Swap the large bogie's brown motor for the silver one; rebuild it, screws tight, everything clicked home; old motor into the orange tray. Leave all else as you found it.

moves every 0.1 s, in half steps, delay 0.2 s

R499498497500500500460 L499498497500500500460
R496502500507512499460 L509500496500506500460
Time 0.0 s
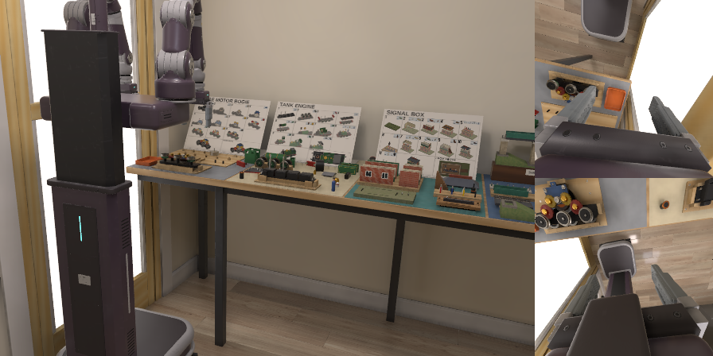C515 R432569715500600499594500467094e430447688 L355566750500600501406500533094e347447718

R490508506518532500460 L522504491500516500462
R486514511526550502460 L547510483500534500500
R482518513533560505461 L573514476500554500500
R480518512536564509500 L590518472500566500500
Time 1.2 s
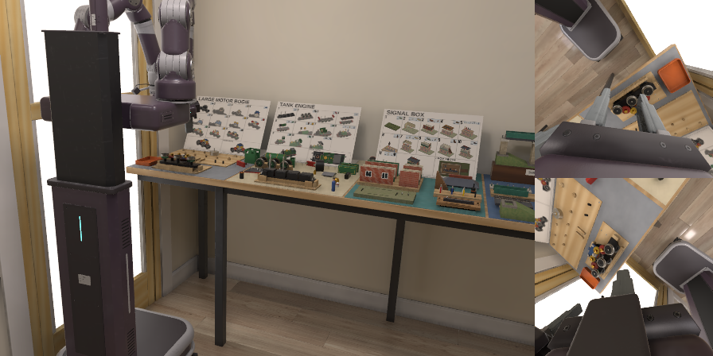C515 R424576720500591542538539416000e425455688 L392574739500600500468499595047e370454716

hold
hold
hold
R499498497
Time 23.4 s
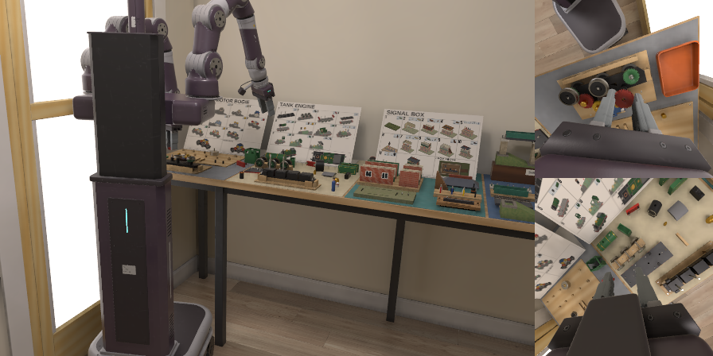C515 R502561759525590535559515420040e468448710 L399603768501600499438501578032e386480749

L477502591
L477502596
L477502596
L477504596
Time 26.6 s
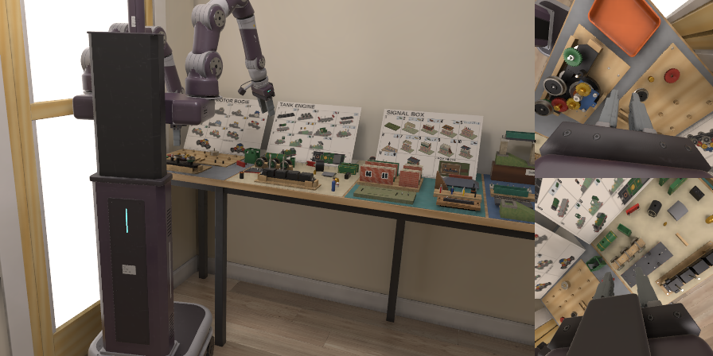C515 R502561759525590535559514420040e468448710 L402603787501600500496500600022e383487756

L534498423498548499500
L520498447498532499500
L509500473498516499500
hold
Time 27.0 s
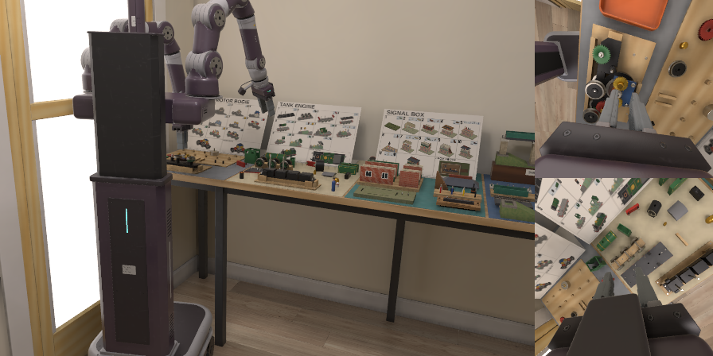C515 R502561759525591535559515420040e468448710 L411603770500600501534499594022e393482748

hold
hold
L499512497
L499526497
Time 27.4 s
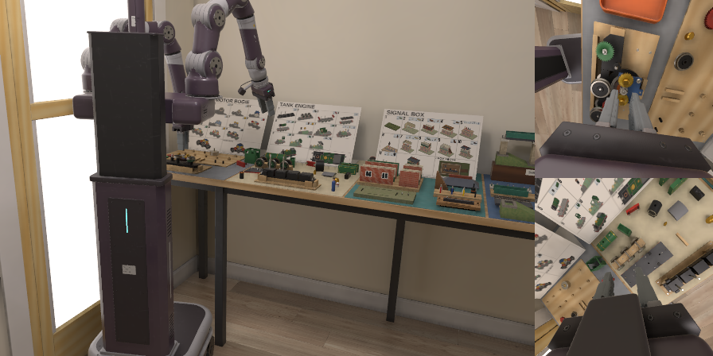C515 R502561759525591535559514420040e468448710 L411603768500600500538500592022e394482746

L499532497
L498528499
L498516499
hold
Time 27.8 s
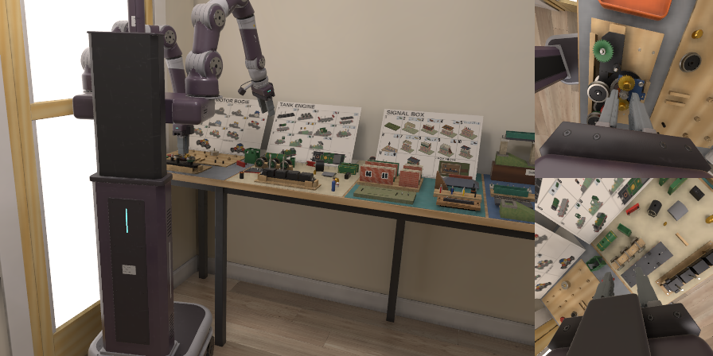C515 R502561759525590535559515420040e468448710 L412609768500600500538500592022e395486747

hold
L496498498500500500478
hold
L498500499
hold
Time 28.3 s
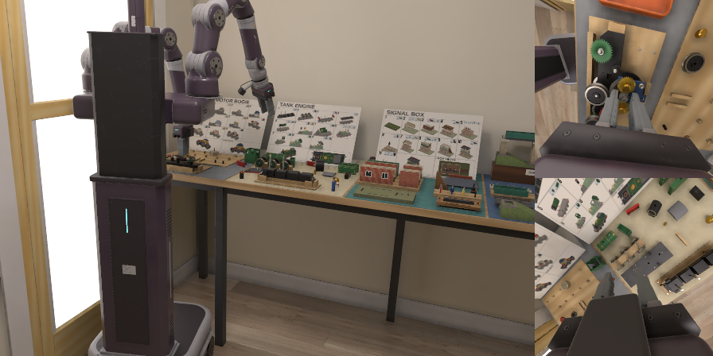C515 R502561759525590535559515420040e468448710 L411610768500600500538500592013e395488748

L498498499
L498492499
L498484499
L499476497
L499472497
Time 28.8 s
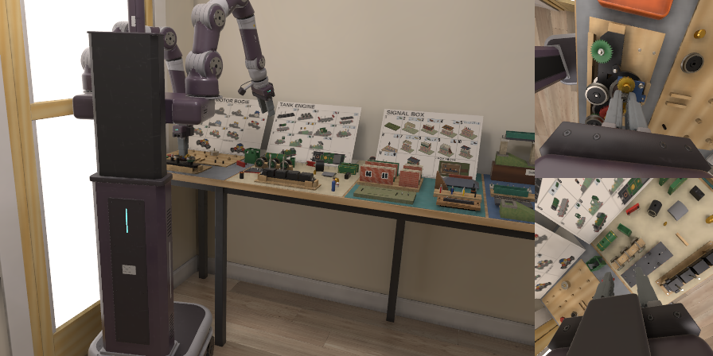C515 R502561759525591535559514420040e468448710 L412609768500600500538500592011e395488748

L498470499
L496476498
L498486499
L498494499
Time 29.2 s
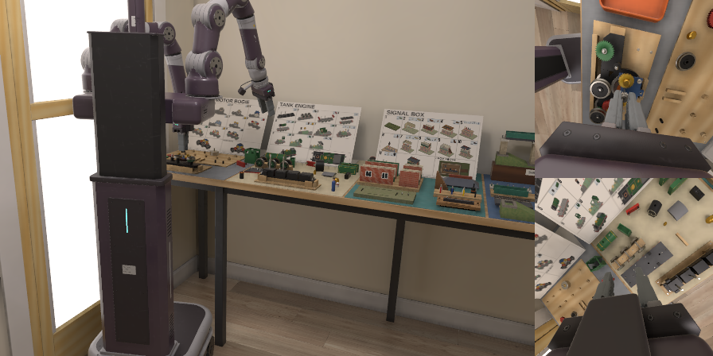C515 R502561759525590535559515420040e468448710 L412604768500600500538500592011e394483746

hold
hold
L510500507
L525500517
L548502533
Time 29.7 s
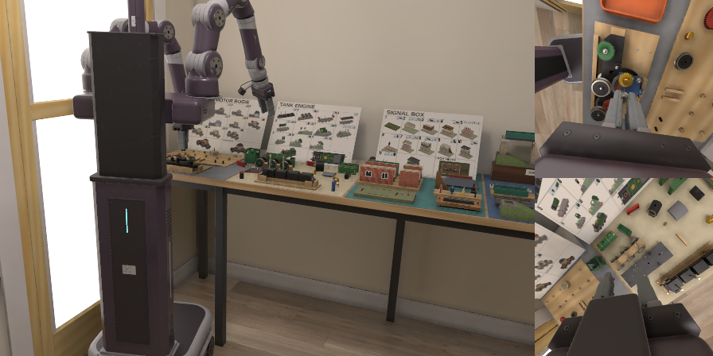C515 R502561759525591535559514420040e468448710 L411603768500600500538500592011e394482746

L566506547
L576510554
L579516553
L569538546
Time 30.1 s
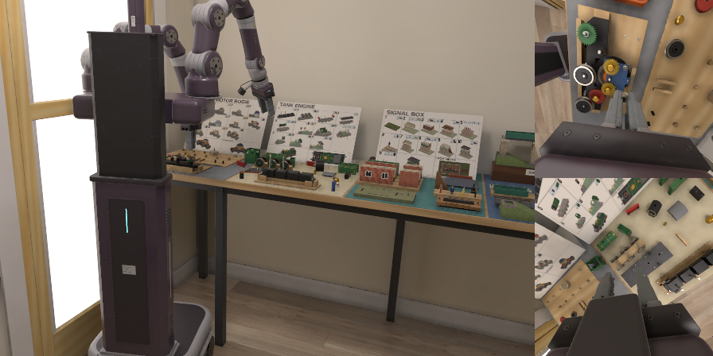C515 R502561759525590535559515420040e468448710 L421604775500600499538501592011e398487747

L550560534
L527566518
L508556506
L500538500
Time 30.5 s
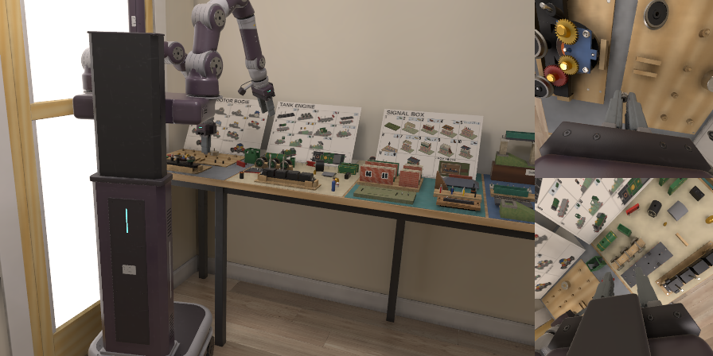C515 R502561759525590535559515420040e468448710 L435611785499600499538502592011e403504749

L498522499
L498510499
hold
hold
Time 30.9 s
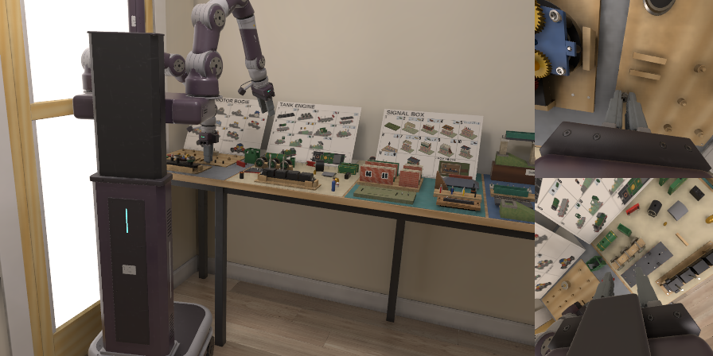C515 R502561759525590535559515420040e468448710 L437620786500600500538500592011e404513749

hold
L496506498500500500511
hold
hold
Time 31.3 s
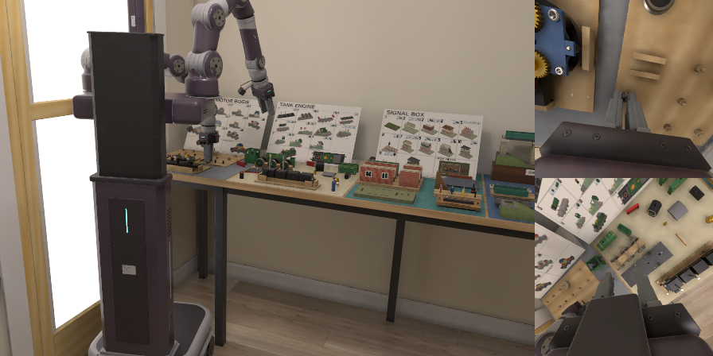C515 R502561759525591535559515420040e468448710 L437620786500600500538500592011e404514749

hold
L497486496
L497472496
L497446496
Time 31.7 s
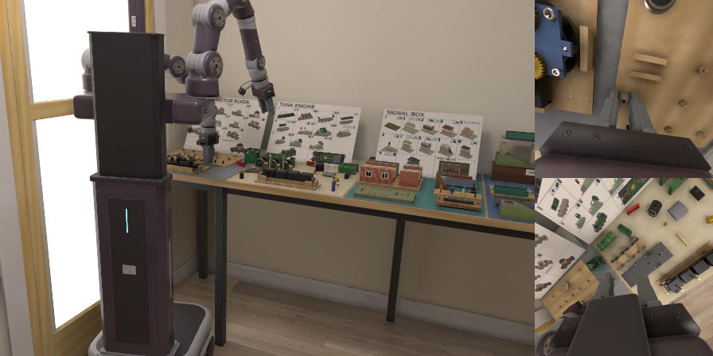C515 R502561759525591535559514420040e468448710 L437621786500600500538500592022e404514749

L495418497
L490400493
L482398487499500502500
L478410487511498492538
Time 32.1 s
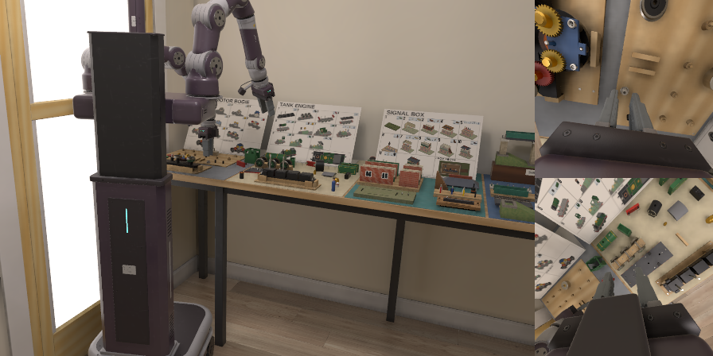C515 R502561759525591535559515420040e468448710 L437611785501600500538500592022e403504749

L480428490531498473500
L482442491541498463500
L484454492538498465500
Re504500502 L486462493533498470500e465464467
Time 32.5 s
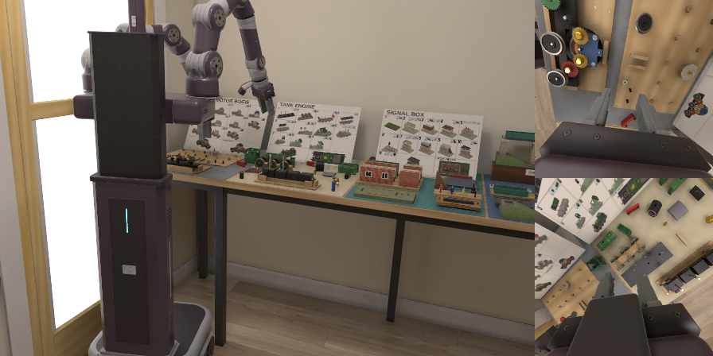C515 R502561759525591535559515420040e468448710 L433593784509599511537486592060e398481744

Re503500504 L486464493533496470500e464480464
L479456489541496463500
L471446486549496455500
L465440480556496452500
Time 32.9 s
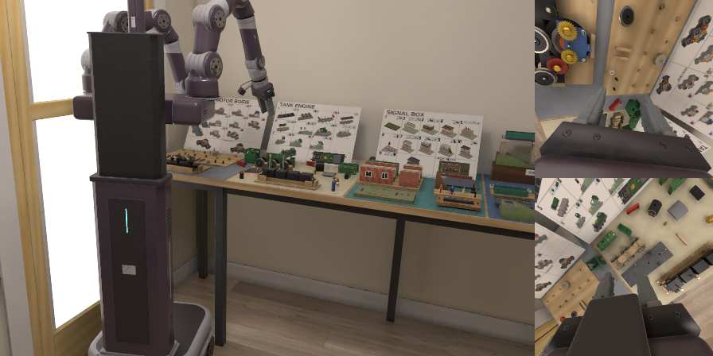C515 R502561759525591535559515420040e468448711 L430584782532587537528454585060e391472737

L463440479556496450500
L462438478558496451500
L462438478556494452500
L466446478548496457500
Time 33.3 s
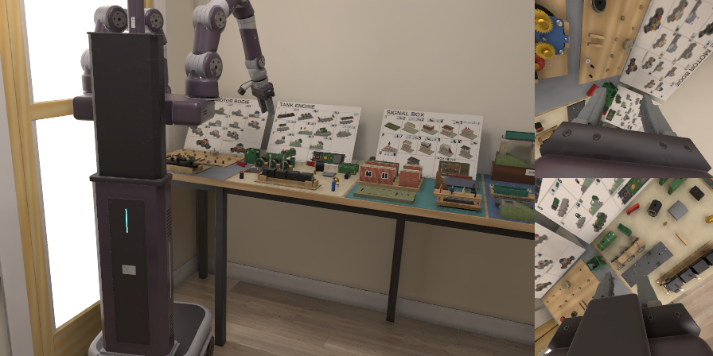C515 R502561759525590535559515420040e468448711 L424572778554553565504421561060e385473732

L471458481539496468500
L483476489523498480500
hold
hold
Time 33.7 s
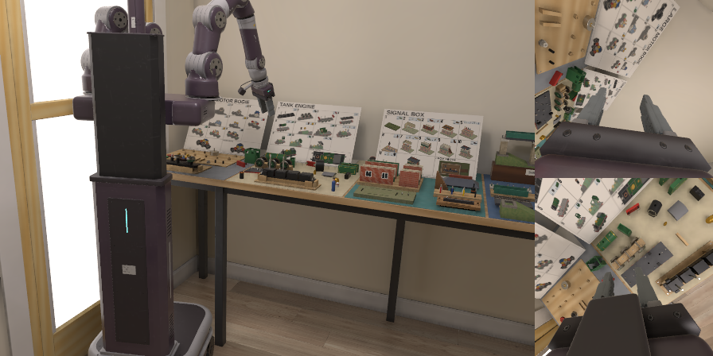C515 R502561759525591535559514420040e468448711 L417561774561511578478408531060e384486733

hold
hold
hold
B499498497
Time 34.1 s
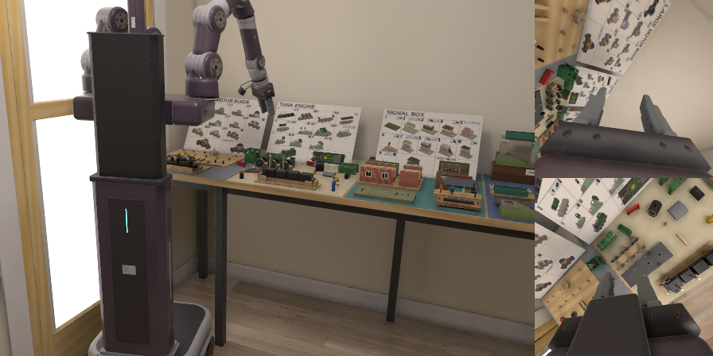C515 R502561759525591535559514420040e468448711 L416560774562506578474407527060e384488733

B496493490
B492487479
B488480467
B483472456
B478466446
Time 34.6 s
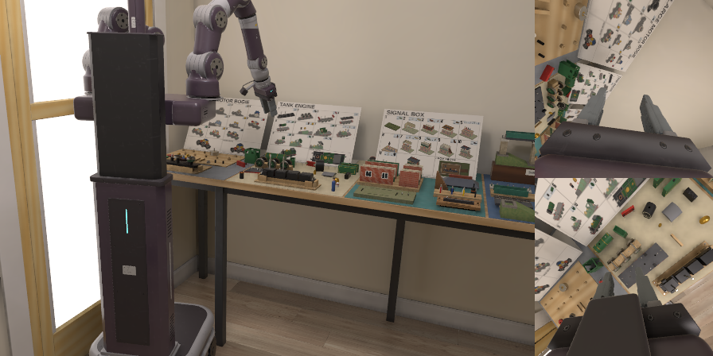C515 R506561754526590534556514419040e472448706 L421560771564506577475407528060e389489731

B475462438
B472458430
R499498497500498500500 B470454425
B468452421
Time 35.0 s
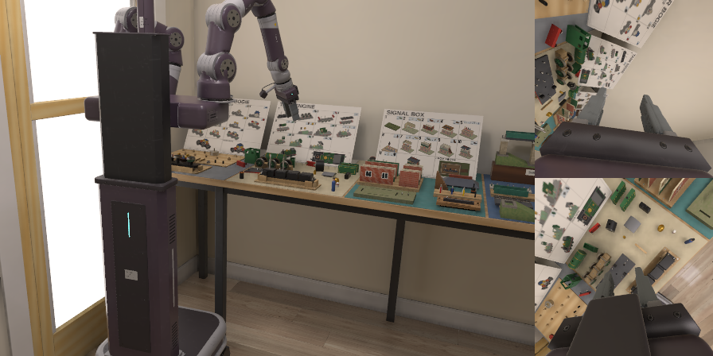C515 R530561725531591530543514411040e488448684 L448560755575506566480407531060e410489721

B467451419
B467451419
B467452421
B468454424
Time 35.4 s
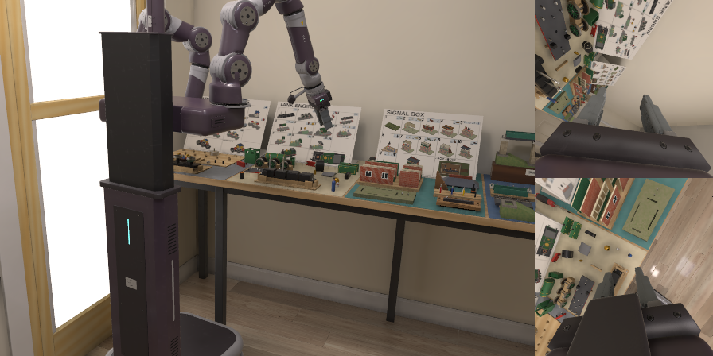C515 R557562677536591522523514404040e506448646 L484560724588506547488407535060e438489700

B471456428
B474460435
B478465443
B482471453
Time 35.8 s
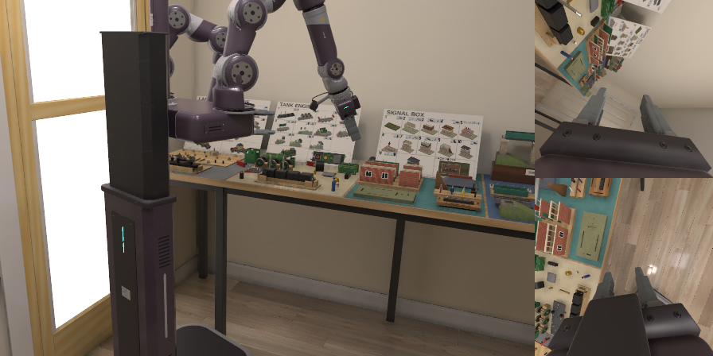C515 R571561624540591514501514401040e515448605 L510560686596506527496407537060e461489673

B486477463
B490484474
B494492486
B499497495
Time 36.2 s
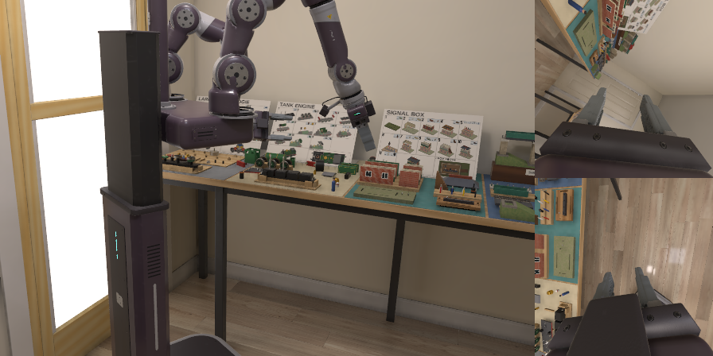C515 R574561589542591508487515402040e516448579 L523560660599506513501407537060e472489654

B502499495
B504499490
B506497484
B508496479
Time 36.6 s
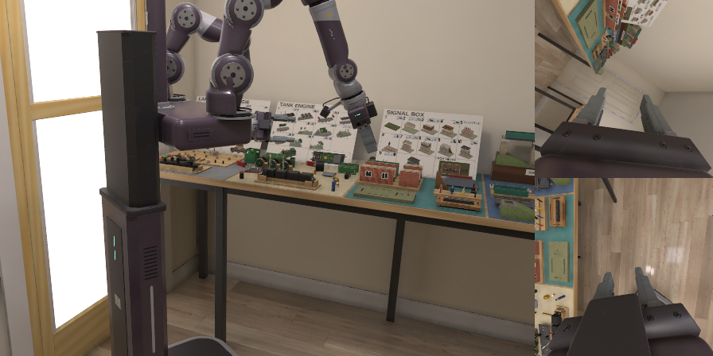C515 R574561583542590506484514402040e515448574 L525560655599506509502407537060e474489650

B509495473
B511494467
B513492462
B515491457
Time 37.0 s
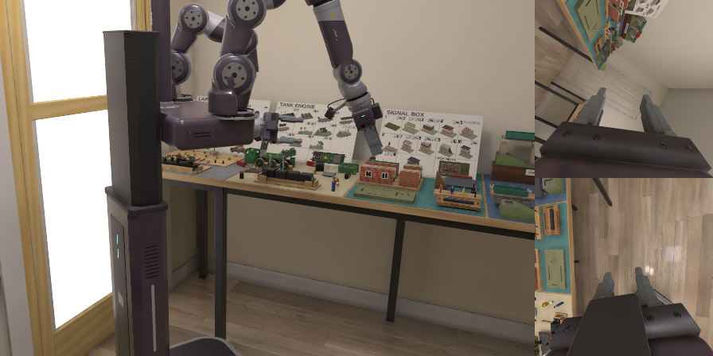C515 R576561575542591504478514404040e517448570 L532560650600506503504407537060e481489648

B517491452
B518490447
B519489442
B521488438
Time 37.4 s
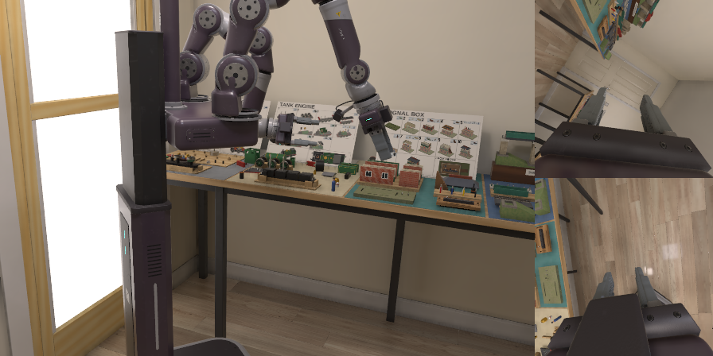C515 R579561558542591498466514407040e520448560 L545560638599506491509407536060e494489643

B522487434
B523486430
B525485427
B526484424
